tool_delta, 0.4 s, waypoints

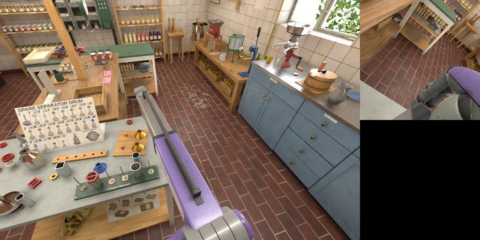R -262 701 903, 0 100 0, -17 0 98, 30, tips 15 22 122, 23 67 123, 7 67 123, -8 28 64, -17 31 56. Base. Camera 833, 0 67 74, 100 0 0

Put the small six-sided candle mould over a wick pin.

R500500472500500500485t502526492i498486497m500487496r500500499l500500501 B500500500
